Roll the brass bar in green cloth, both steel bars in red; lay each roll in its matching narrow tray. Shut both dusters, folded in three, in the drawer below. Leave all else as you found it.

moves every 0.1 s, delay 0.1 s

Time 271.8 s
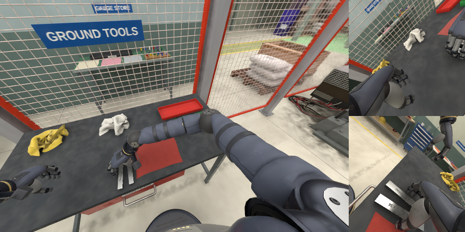C546 R436651305500600500407500464080t515499624i521594626m504594625r488595621l472595607e533580323 L376628284500600500517500402030t515476624i521431625m504430626r487430622l473428609e366537193 E485545

hold
hold
Rt500506500i500497500m500495500r500495500l500496502
hold
Ri500497500m500495500r500495500
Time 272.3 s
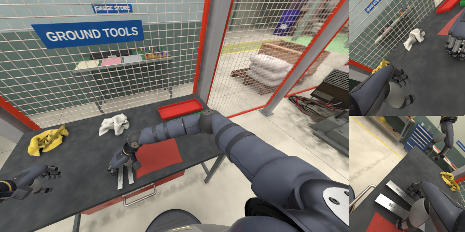C546 R436651305500600500407500464073t515503624i521592626m504591625r488591621l472592608e533580323 L376628284500600500517500402030t515476624i521431625m504430626r487430622l473428609e366537193 E485545

Rt500505500i500497500m500495500r500495500l501495501
Rt500505500i500497500m500495500r500495500l501493501
Rt500505500i500497500m500495500r500495500
Rt500499500i500497500m500495500r500495500l500495500
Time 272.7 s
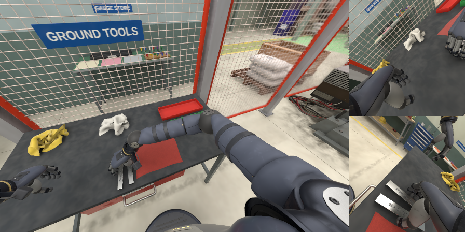C546 R436651305500600500407500464065t515507624i521589626m504586625r488586621l473586609e533580323 L376628284500600500517500402030t515476624i521431625m504430626r487430622l473428609e366537193 E485545

Rt500499500i500496500m500499500r500495500l500496500
Rr500495500l500496500
Ri500496500m500501500r500495500l500496500
Ri500501500r500501500l500496500
